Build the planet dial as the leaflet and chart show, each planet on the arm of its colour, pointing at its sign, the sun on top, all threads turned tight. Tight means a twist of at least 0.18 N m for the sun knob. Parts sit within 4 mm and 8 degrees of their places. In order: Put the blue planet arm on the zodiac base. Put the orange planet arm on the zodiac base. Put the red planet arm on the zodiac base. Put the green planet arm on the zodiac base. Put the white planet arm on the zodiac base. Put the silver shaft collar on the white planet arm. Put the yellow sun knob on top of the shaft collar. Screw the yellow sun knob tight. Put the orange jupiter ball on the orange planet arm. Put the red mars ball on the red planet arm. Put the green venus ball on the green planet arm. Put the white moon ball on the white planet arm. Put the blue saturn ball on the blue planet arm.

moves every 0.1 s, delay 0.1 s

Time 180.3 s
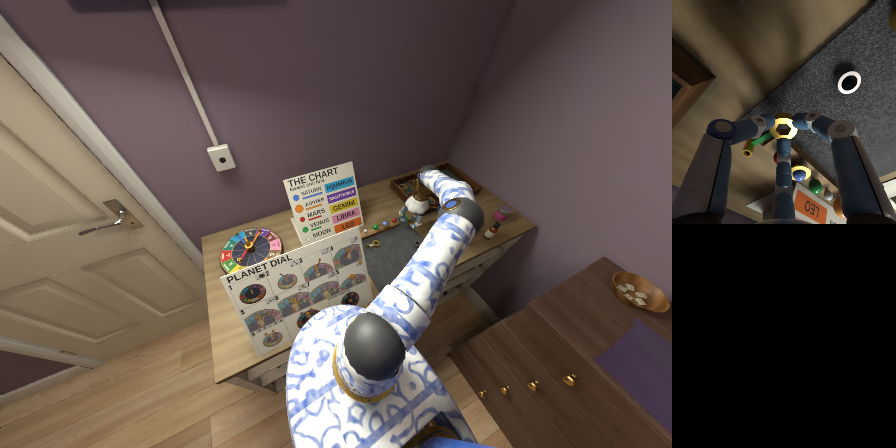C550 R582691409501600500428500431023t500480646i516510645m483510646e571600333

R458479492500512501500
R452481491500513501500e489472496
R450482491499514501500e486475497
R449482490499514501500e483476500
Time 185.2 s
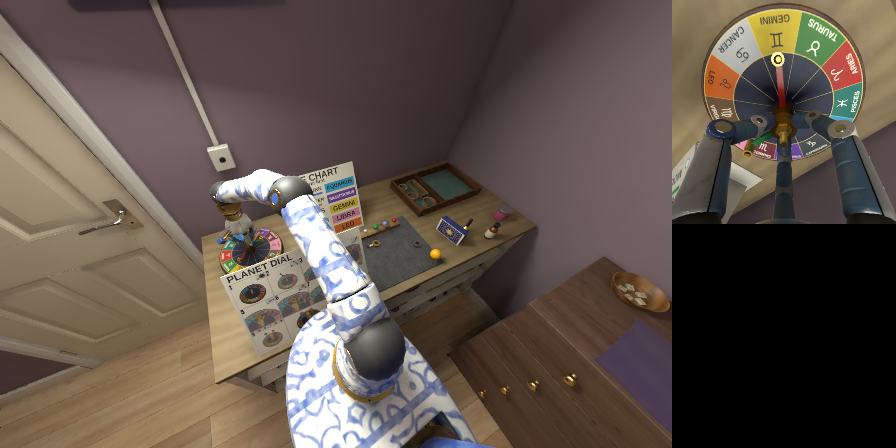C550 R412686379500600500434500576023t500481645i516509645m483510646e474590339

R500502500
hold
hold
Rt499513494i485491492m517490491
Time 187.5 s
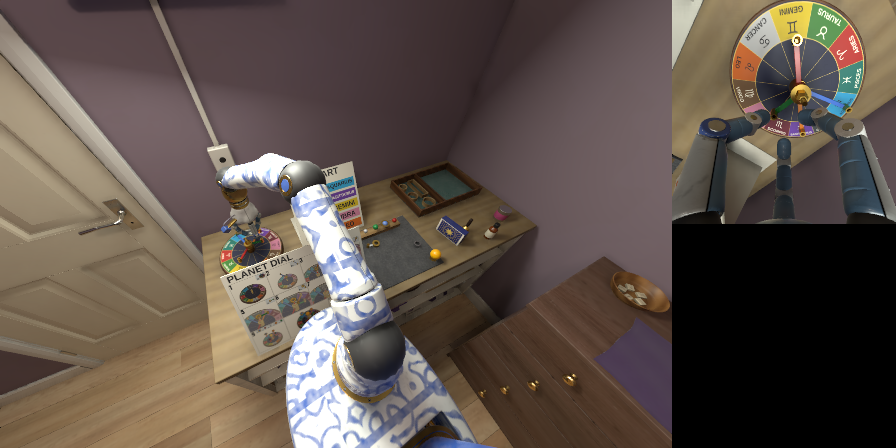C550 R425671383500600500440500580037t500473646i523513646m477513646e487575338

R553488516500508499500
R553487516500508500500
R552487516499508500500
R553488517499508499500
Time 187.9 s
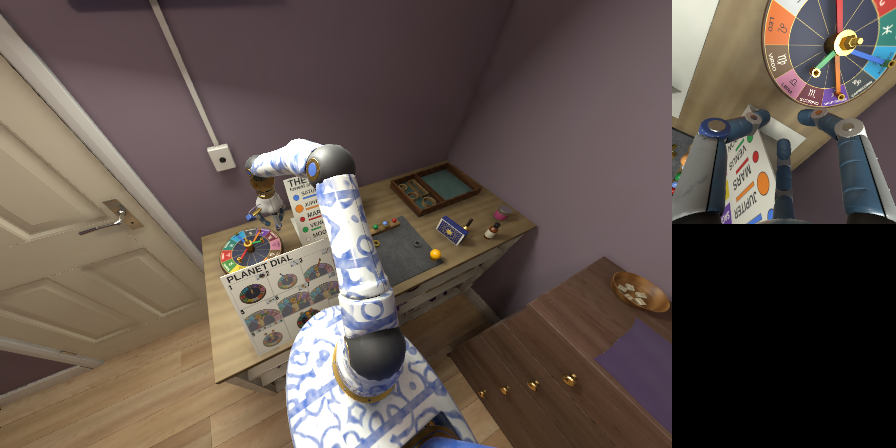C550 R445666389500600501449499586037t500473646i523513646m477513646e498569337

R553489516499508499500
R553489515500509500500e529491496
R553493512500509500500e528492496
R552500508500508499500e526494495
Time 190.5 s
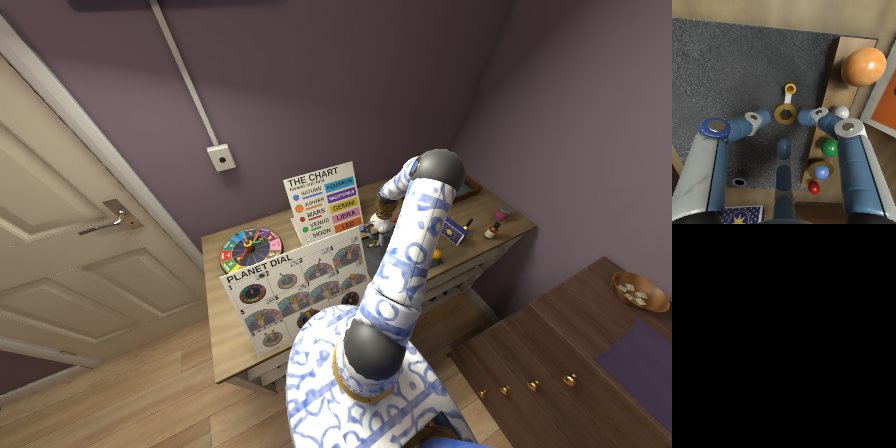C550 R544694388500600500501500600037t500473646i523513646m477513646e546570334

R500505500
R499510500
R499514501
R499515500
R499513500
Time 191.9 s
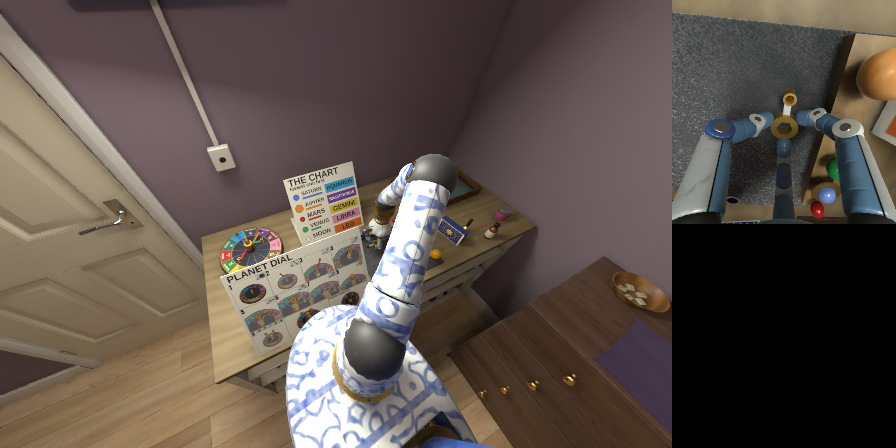C550 R544701388500600500501500600030t500478647i521512647m480511646e546575337

Rt500499500i494497499m500501500
Rt500505498i493496497m505497498
Rt500516493i480489489m518490490
Rt500525487i470483480m529483481
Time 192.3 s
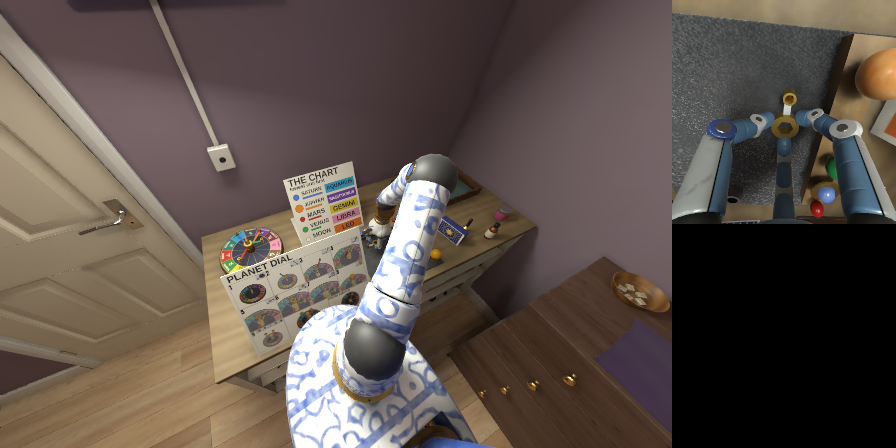C550 R544701388500600500501500600027t500479647i520511647m482511647e547575337

Rt500526485i467481476m531482477
hold
Ri468482477
hold
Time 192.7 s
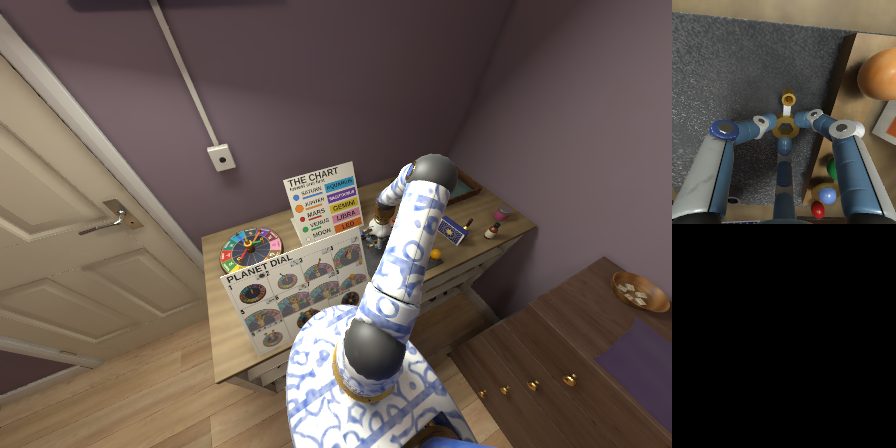C550 R544701388500600500501500600023t500482646i518510646m484510646e546575337

Rt500524486
hold
R500499500
R500496500
R500492500
R500487500
R500485500
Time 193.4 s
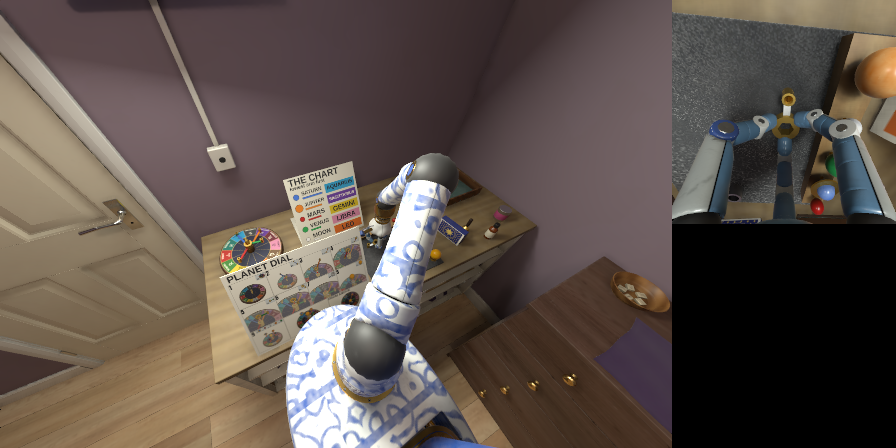C550 R544700388500600500501500600023t500482646i518510646m484510646e546574336

R500486500
R499489500
R499494500
hold
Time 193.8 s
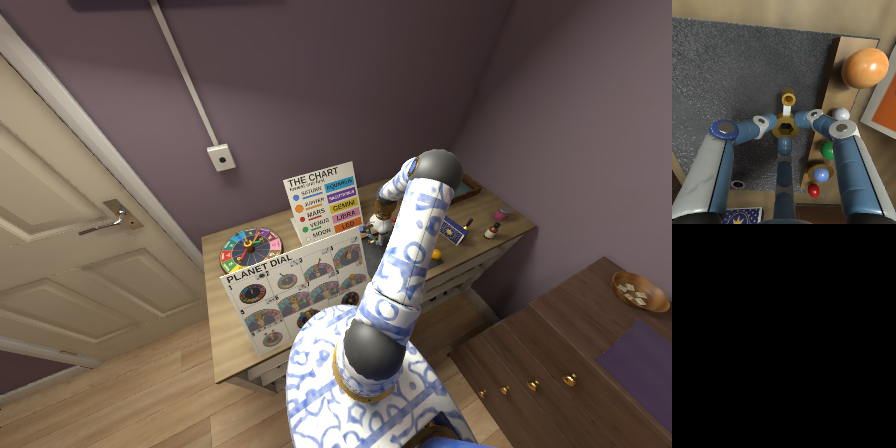C550 R544694388501600500501500600023t500482646i518510646m484510646e546570334

hold
hold
R500492500
R500482500
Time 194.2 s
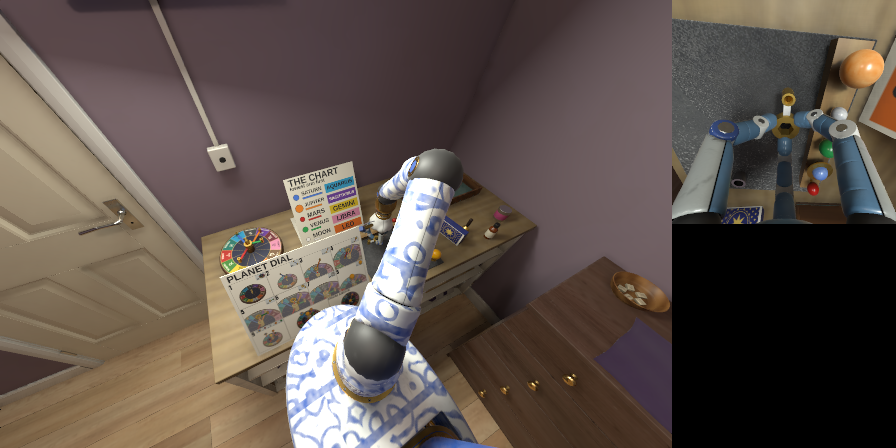C550 R544693388500600500501500600023t500482646i518510646m484510646e546570333

R500469499
R499460499500499500500
R490459499500496500500
R480467498499492500500
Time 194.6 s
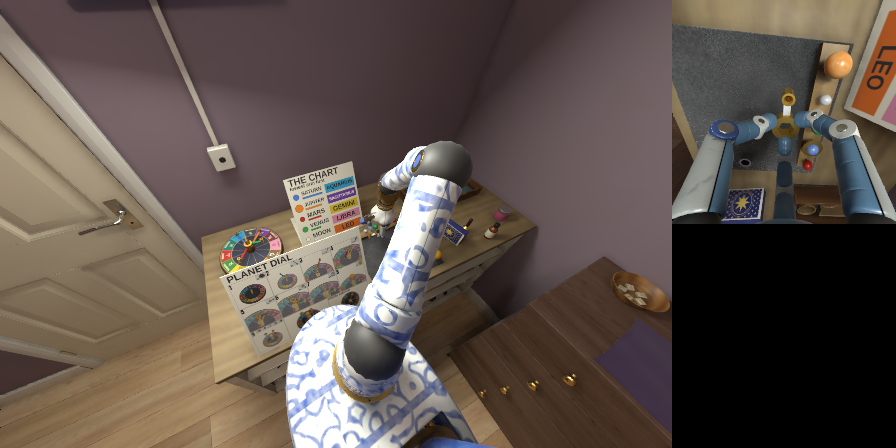C550 R543680388501600501500499600023t500482646i518510646m484510646e545563329

R466480498499486501500i467483477
R456491498500481500500e488495500
R449498496500479500500
R447500496499478500500
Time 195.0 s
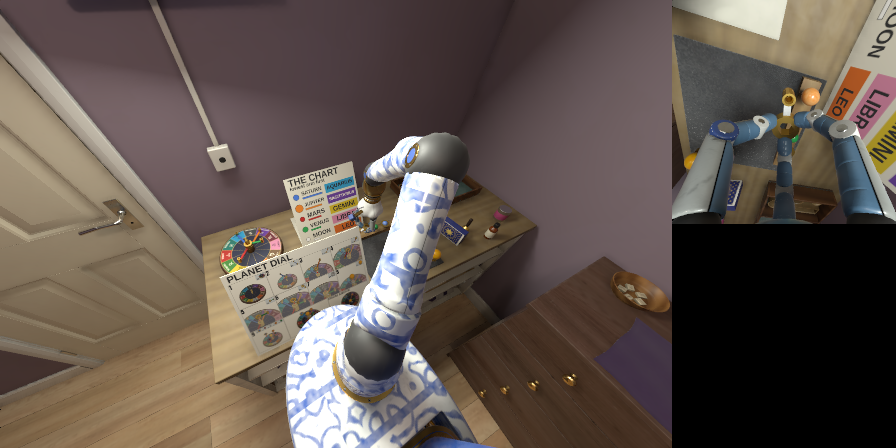C550 R525673387501600500474500597023t500482646i518511646m484510646e538558326

R447500496499478501500
R447500496500478501500
R447500495500478500500
R447500496500477500500
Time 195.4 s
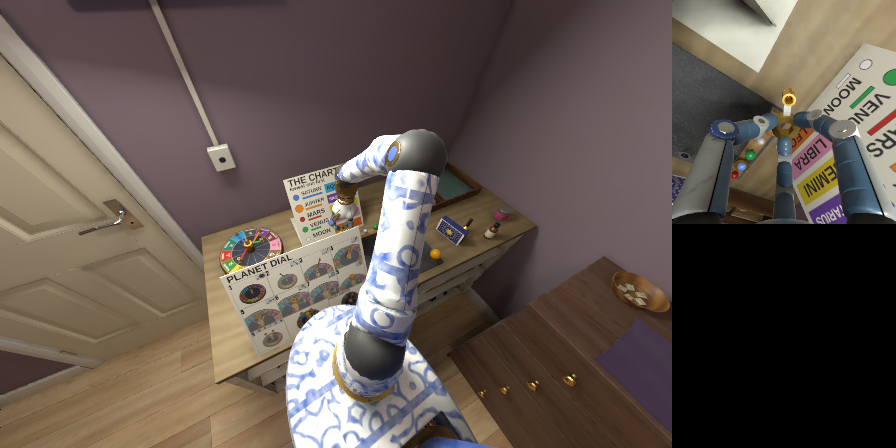C550 R506673386500600500448500585023t500482646i518511646m484510646e532558328

R446500496500477501500
R447500496500478501500e482509511
R447500496500478501500e481511512
R447500496500478501500e479512512
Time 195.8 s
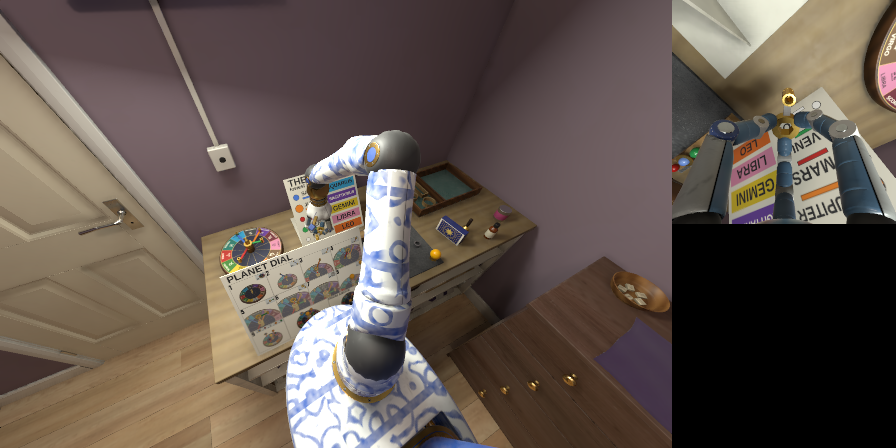C550 R483673384500600499423501563023t500482646i518511646m484510646e523561332

R447500496500478500500e477512512
R447500496501478500500e475514512
R447500496501478501500
R448500496500478501500
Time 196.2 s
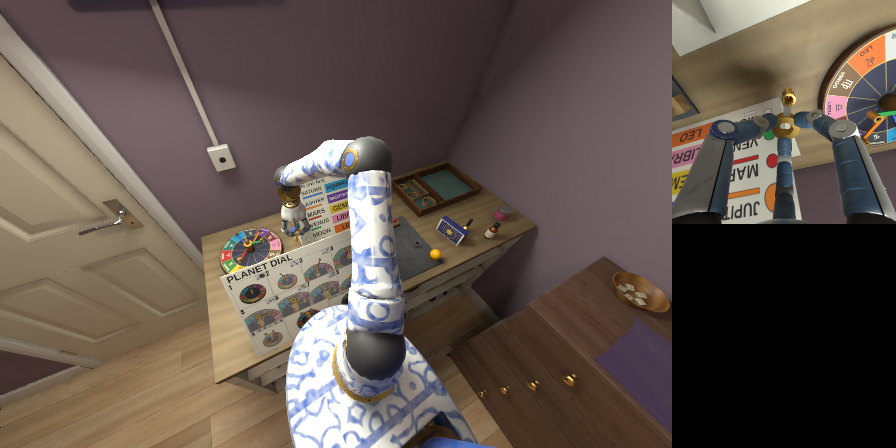C550 R461673383501600500406501535023t500482646i518511646m484510646e513566338

R447499496500478501500
R447500496501478501500
R447500496501477501500
R448500496500478500500
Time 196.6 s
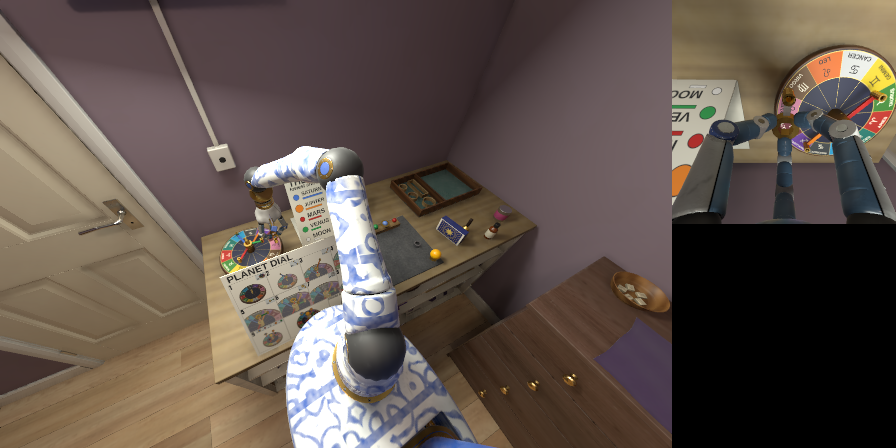C550 R438673381500600500400500503023t500482646i518511646m484510646e501574341

R450500497500479500500
R453500496501480501500
R464500497501485501500
R477500498501491501500
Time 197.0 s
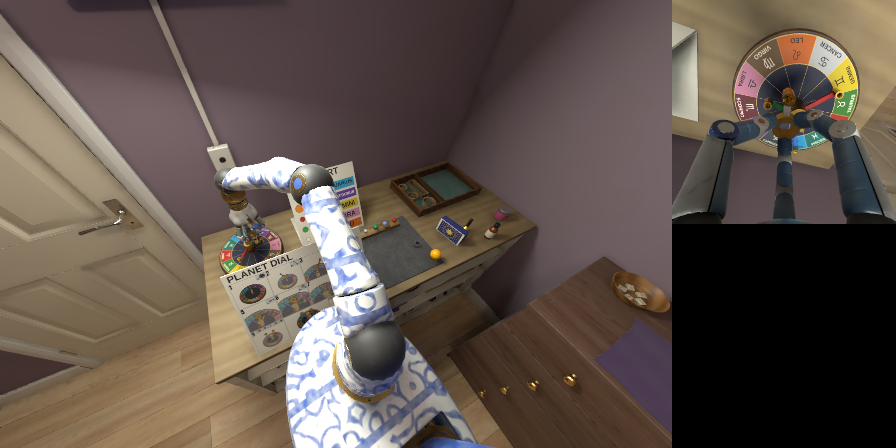C550 R417674380500600499404500473023t500482646i518511646m484510646e486584342

R490500499500496501500
R497499500
R500499500501500500500
R500500500501500500500
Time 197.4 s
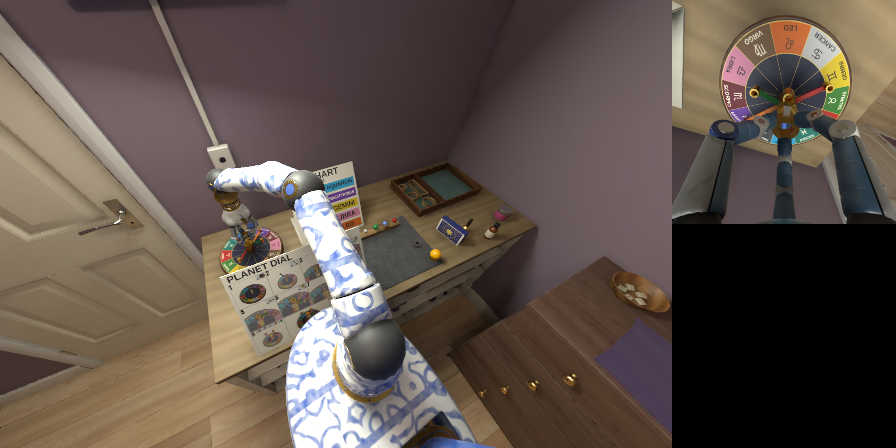C550 R413674380500600500405500467023t500482646i518511646m484510646e481588342

hold
hold
hold
R500499500500499500500
R499500499
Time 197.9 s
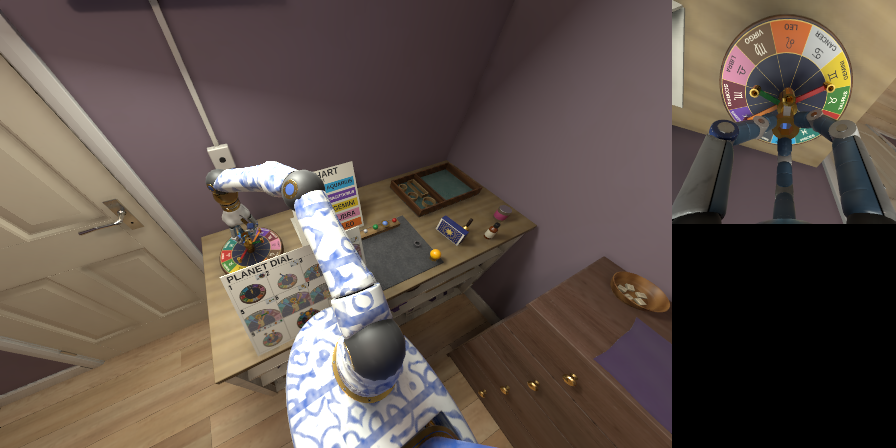C550 R413674380500600500406500467023t500482646i518511646m484510646e481588342

R498503499500498500500
R498505499
R499509499500499500500e500508504
R500512499
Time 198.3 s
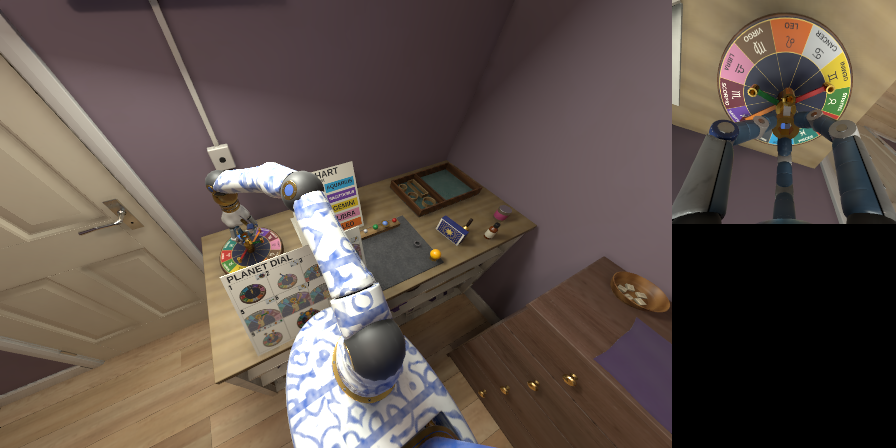C550 R412675380500600500406500465023t500482646i518511646m484510646e480588342

R500512500
R500511500
R500508500
R500505500
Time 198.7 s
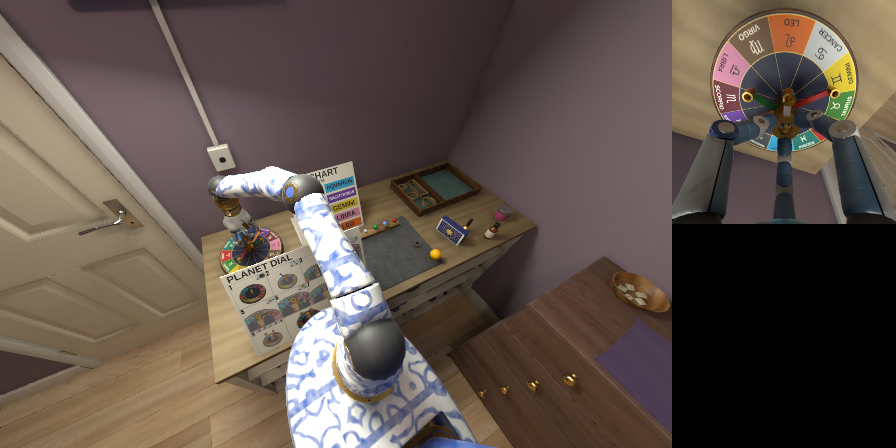C550 R412680380500600500406500465023t500482646i518511646m484510646e480592343

R500502500
hold
hold
R500503500
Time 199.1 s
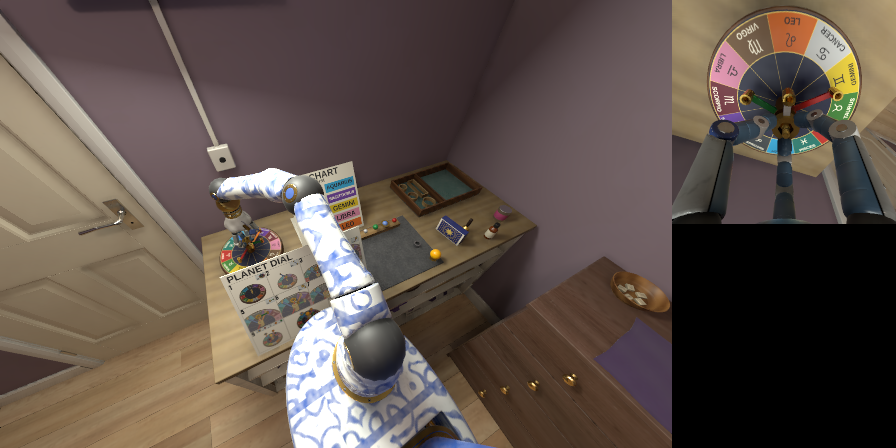C550 R412682379500600500406500465023t500482646i518511646m484510646e480592343

R500506500
R500506500
R500504500
R500502500
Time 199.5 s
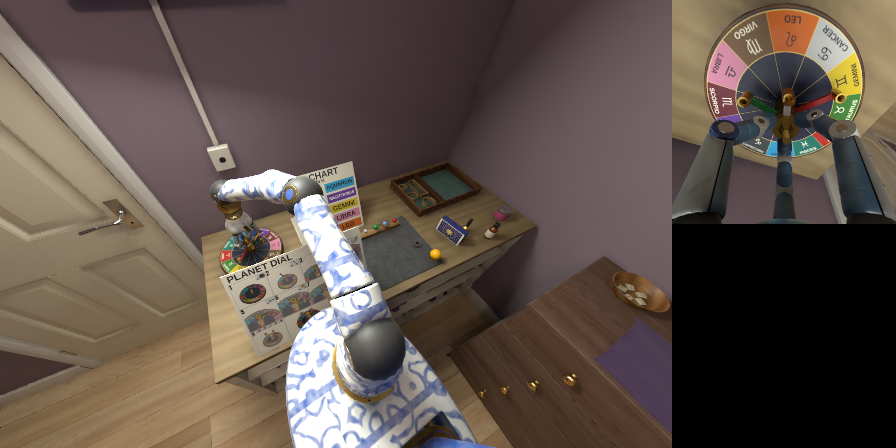C550 R412684379500600500406500465023t500482646i518511646m484510646e480593343

Ri467484478m531483477
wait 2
R500500500t500513494i482491491m517490491
Rt500499500i500499500m500499500
Ri501500500m499500500
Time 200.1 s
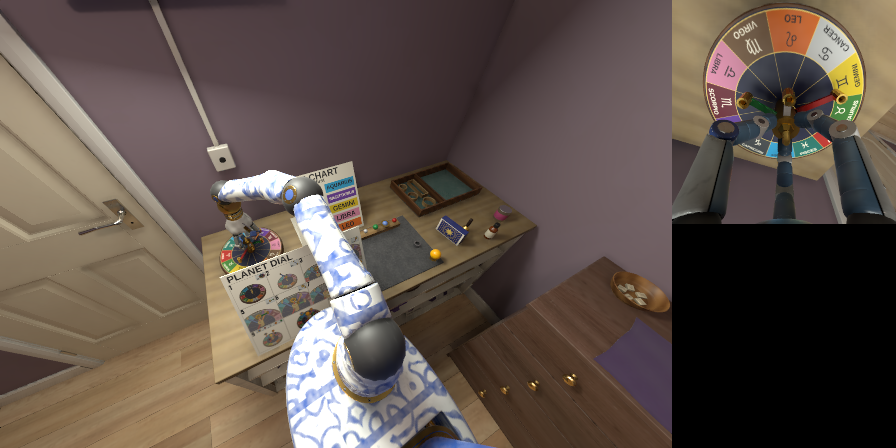C550 R412684380500600500406500465023t500482646i518511646m484511646e479594343

Rt500499500i501501500m499500500
Rt500499500i501501500m499501500
Rt500498500i501501500m498501500
Rt500494500i504502500m495502500
Rt500494500
Ri502501499
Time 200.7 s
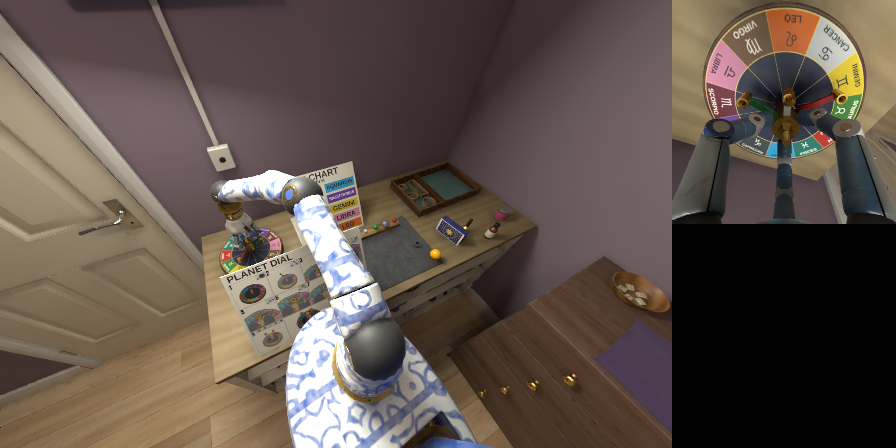C550 R412684379500600500406500465034t500476646i523513647m479513646e479594343

hold
R500499500
R500498500
R501491500
R502482500
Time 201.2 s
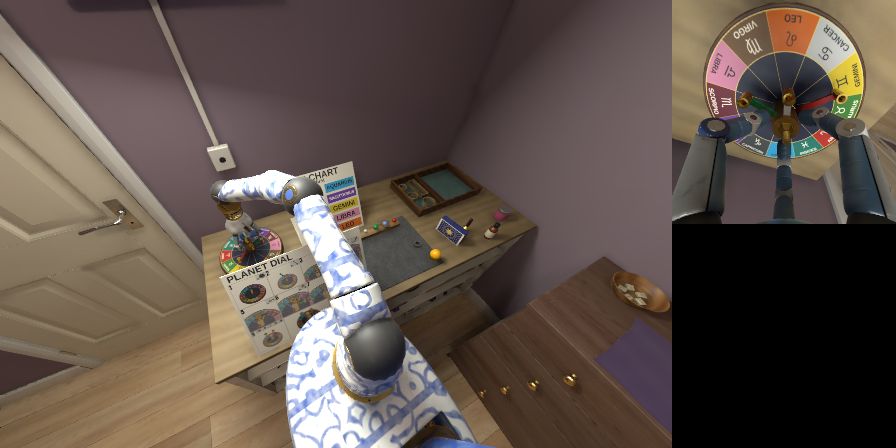C550 R412684380500600500406500465038t500473646i524514646m477514646e479593343

R510476502500501500500
R521474505500503500500
R533478508500505500500
R544485510499507500500
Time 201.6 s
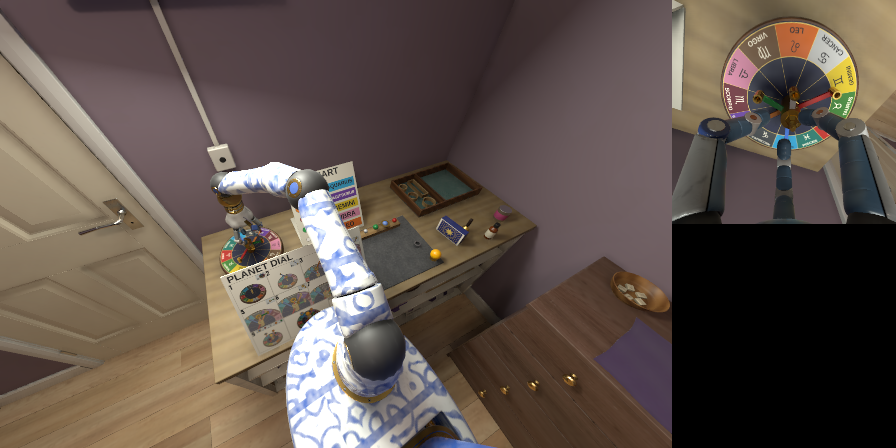C550 R418674381500600500405500467038t500473646i524514646m477514646e487584343

R551490511499508499500
R553492512499508499500e540481500
R554492512500508499500e539483499
R554492512500508500500
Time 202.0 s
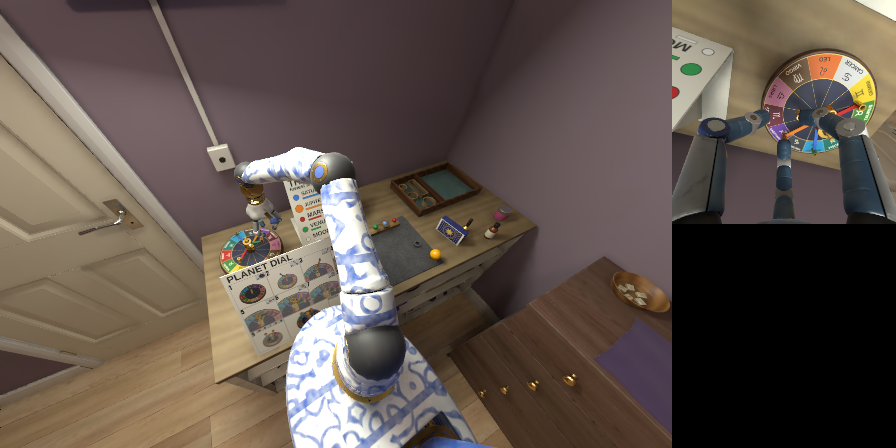C550 R437670385500600500403500477038t500473646i524514646m477514646e499577343

R554492512499508500500
R553492512499508499500
R553492512500508499500
R553492512500508499500
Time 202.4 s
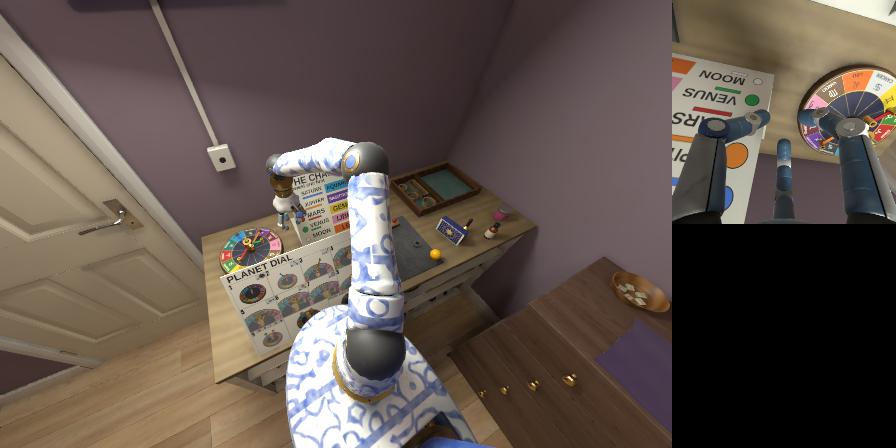C550 R459667389500600500401500489038t500473646i524514646m477514646e515570340

R553492512499508500500e530493492
R553492512499508500500e530495492
R553493511500508499500e527495491
R553494510500508499500
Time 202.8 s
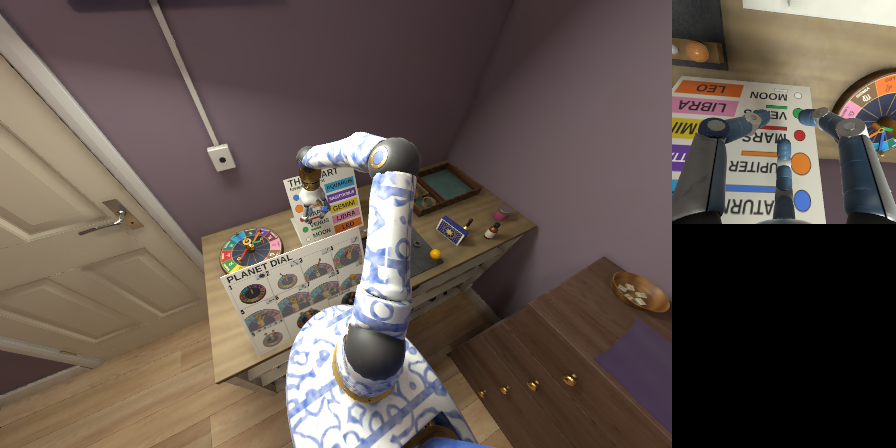C550 R482663394500600500400500501038t500473646i524514646m477514646e528566336

R552499507500508500500
R552506503500508500500
R552512499500508499500t500501500i499499500m502499499
R552516496500508499500t500505498i494496498m507496497
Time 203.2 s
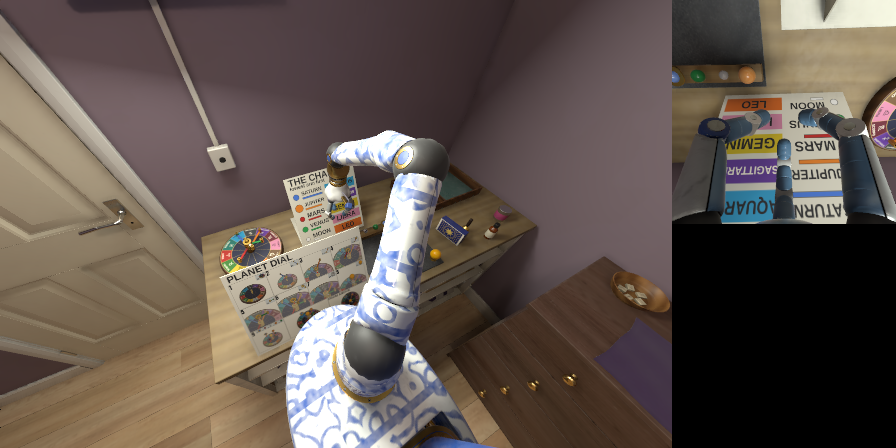C550 R504663397500600500401500512038t500473646i524514646m477514646e538564332

R552518495500508500500t500501500i499499500m502499500
R551518494500508500500t500498501i501501501m498501501
R551518494500508499500e524506492
R551518494500508499500
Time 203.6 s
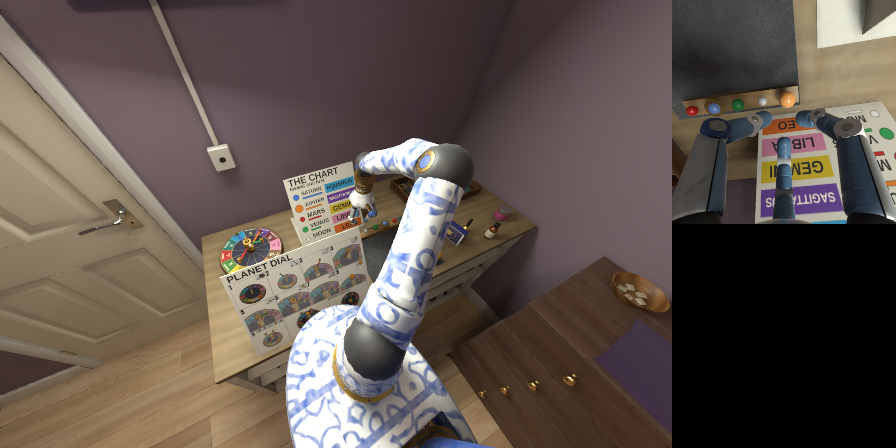C550 R526670395500600500403500524033t500475646i521512646m479512646e547565329

R552518494500508500500
R552518494500508500500
R551518494500508500500
R552518494500508499500
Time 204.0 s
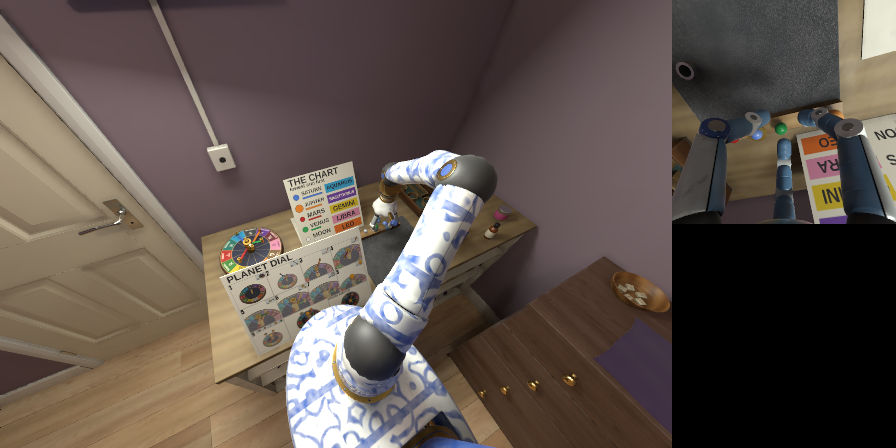C550 R548678392500600500406500535037t500473647i523513647m477513646e558569326

R552518493500508499500
R551518494501508499500
R550518494501508500500
R548517495500508500500e522521494
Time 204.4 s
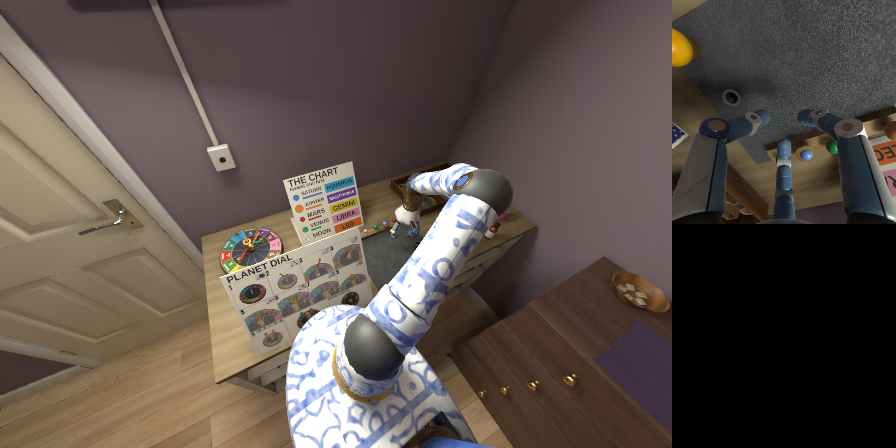C550 R570686389500600500411500546037t500473647i523513647m477513646e566575324

R541514495500507499500
R529510496500505499500
R516506498
R506502499
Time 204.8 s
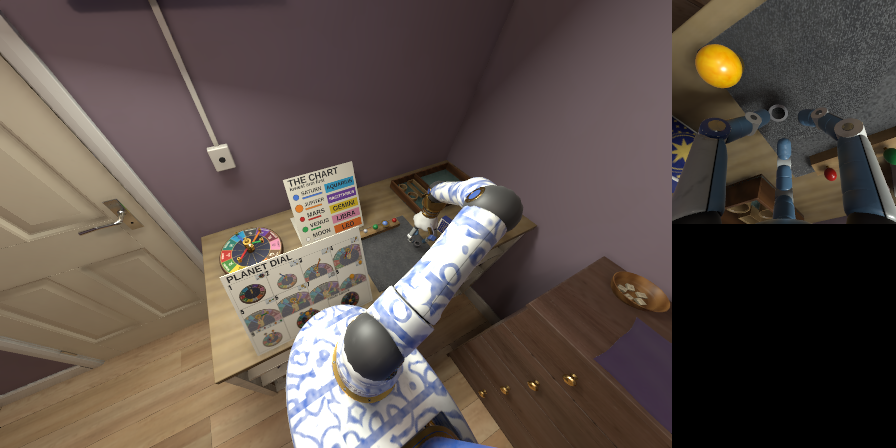C550 R587692386500600499416500554037t500473647i523513647m477513646e574583322

R501500500
hold
hold
hold
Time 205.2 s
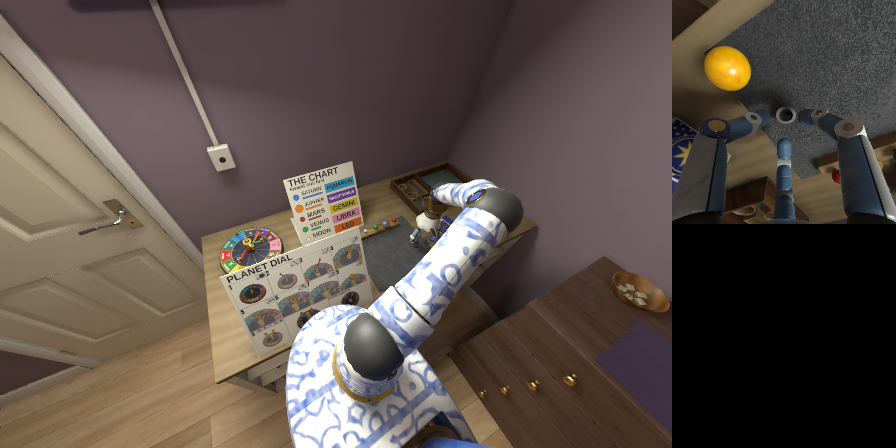C550 R588693386500600500416500555037t500473647i523513647m477513646e574583322

R500505500
R499510500
R499515500
R499516500
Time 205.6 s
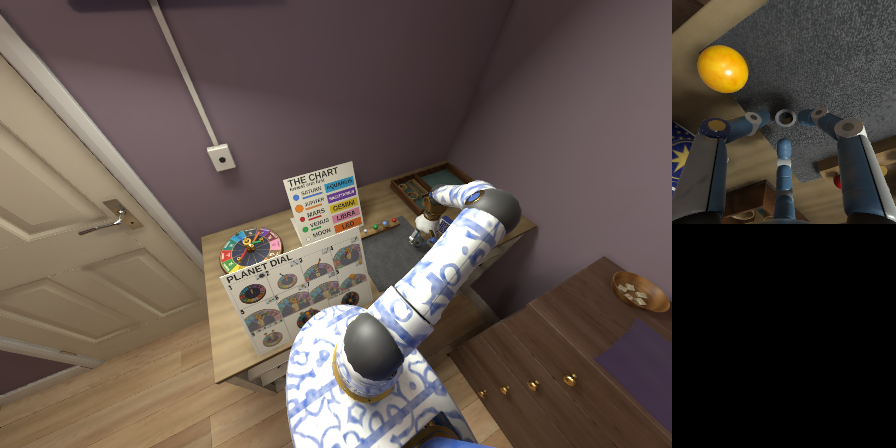C550 R588695386500600499416500555037t500473647i523513647m477513646e574584322

R499513500
R500509500
hold
R500501500
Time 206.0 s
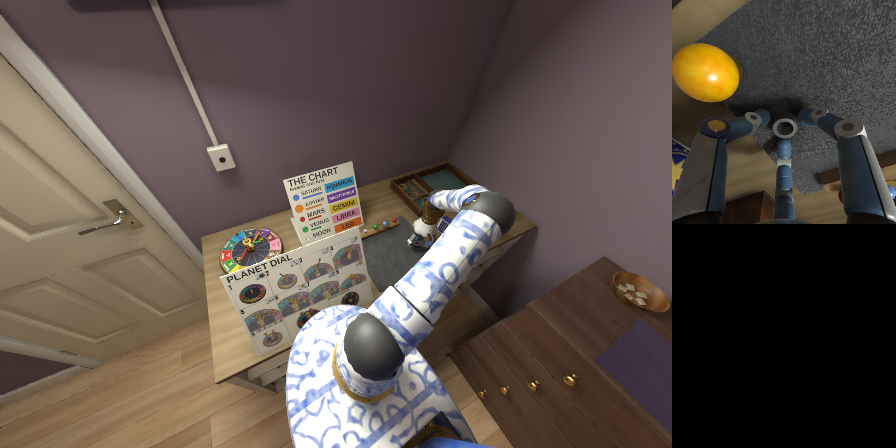C550 R588701386500600499416500555037t500473647i523513647m477513646e575588324

Rt500503500i498499500m502499500
Rt500505500i496497500m504498500
Rt500505500
Rt500505500i496497500m504498500
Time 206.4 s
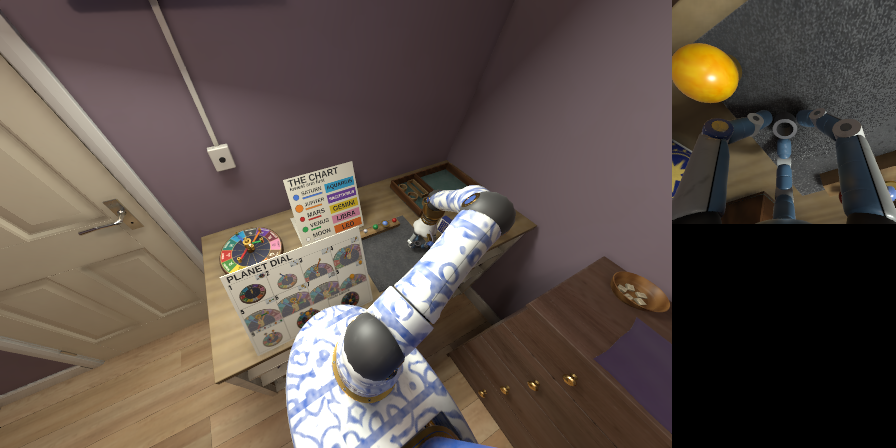C550 R588701386500600500416500555031t500477647i521512647m480512646e575588324

Rt500505500i496498500m504498500
Rt500505500i495498500m504498500
Rt500500499i499500500m501499500
Rt500510495i487493493m512493494
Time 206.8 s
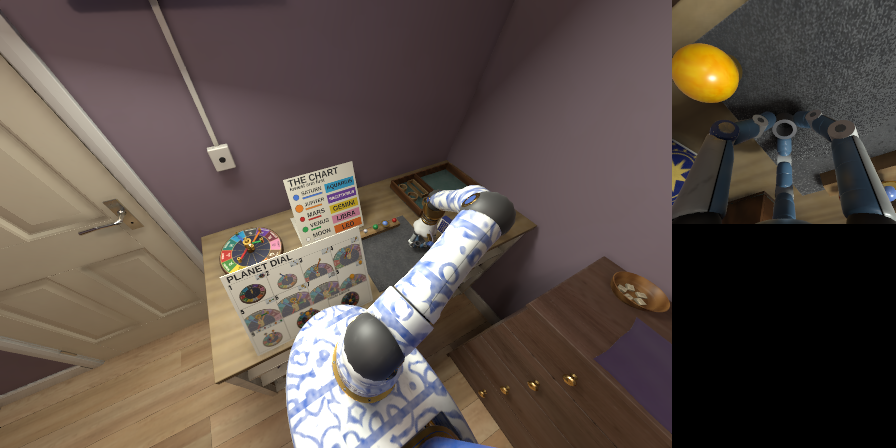C550 R588701386500600500416500555025t500480647i518510647m482511647e575588324

Rt500520489i476486484m523486485
Rt500526485i468481476m531482477
Ri470482477
Ri470482478
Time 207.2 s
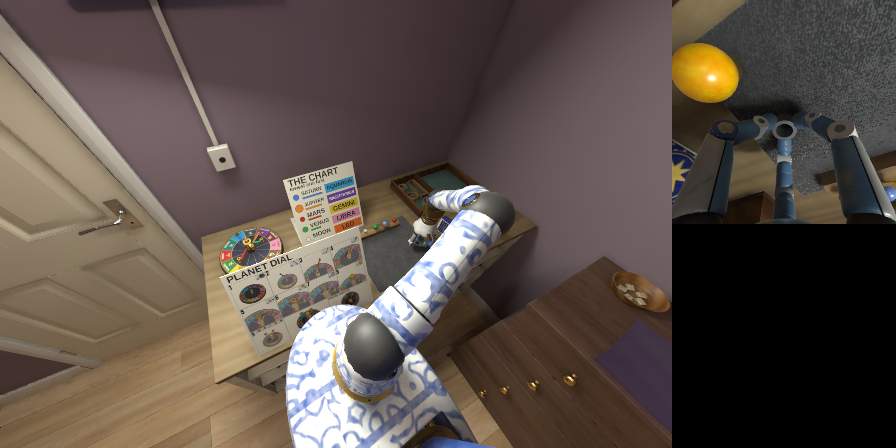C550 R588701386500600500416500555021t500482646i516509646m484510646e575588324

hold
Rt500524486
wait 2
R500499500
R500496500
R500492500
R500487500
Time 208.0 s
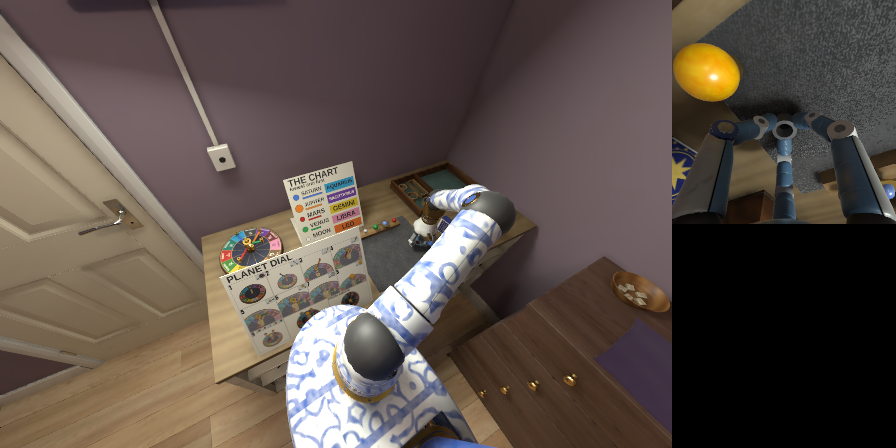C550 R588700386500600500416501555021t500483645i516509646m484510646e575587324

R500485500
R500486500
R500490500
R500495500
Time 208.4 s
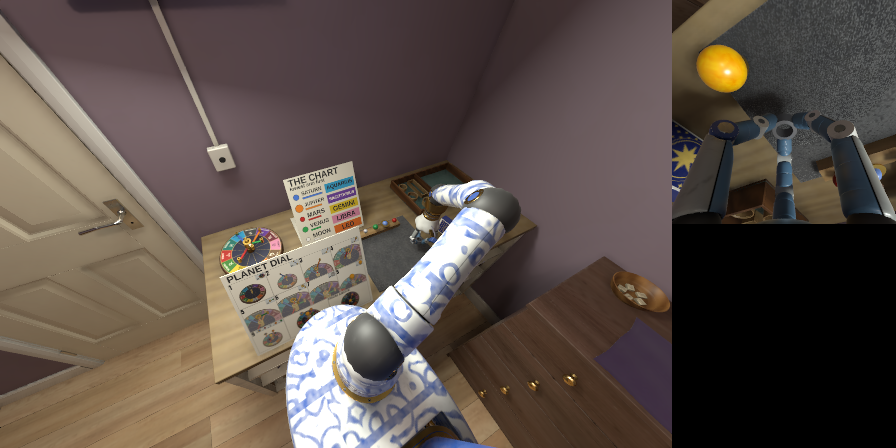C550 R588694386500600500416500555021t500483645i516509646m484510646e574584322

R500498500
hold
hold
R498493500
R494486500
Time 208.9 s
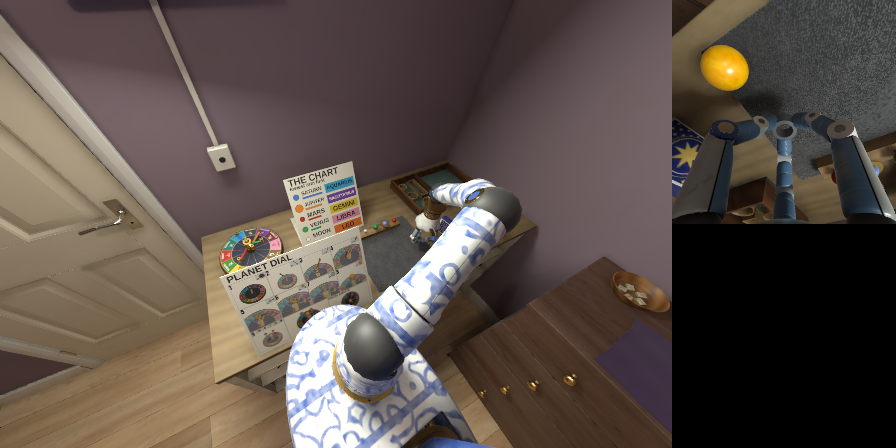C550 R588693386500600500416500555021t500483645i516509646m484510646e574583322

R484480501
R472477503
R460477505
R452480506e481481503
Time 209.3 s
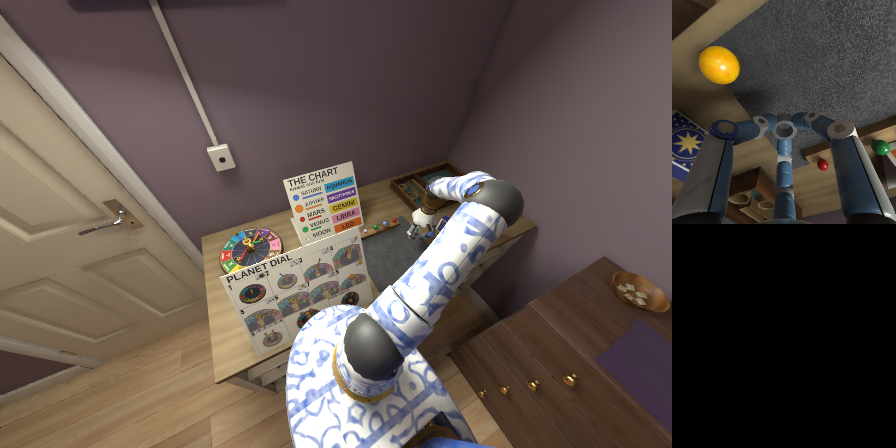C550 R582686387500600500416500555021t500483645i516509646m484510646e570577321

R448483506
R448483506
R448483506
R449483506
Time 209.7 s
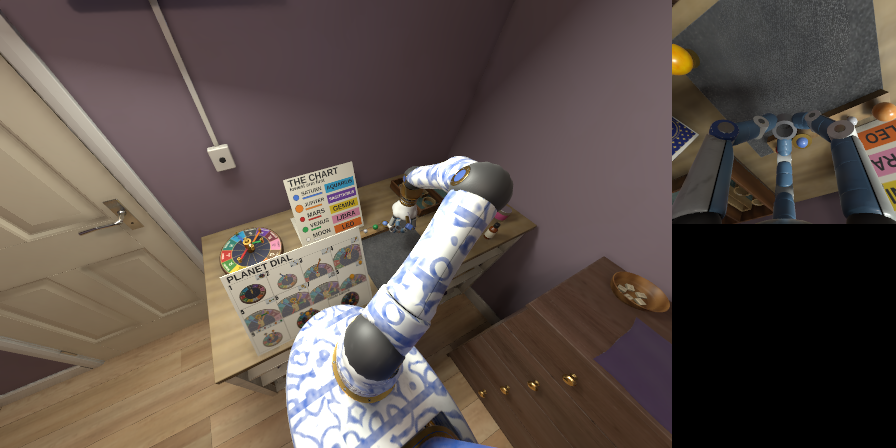C550 R558677390501600500416501555021t500483645i516509646m484510646e558567324

R449483506
R448483506
R448483505
R449483505e479495506
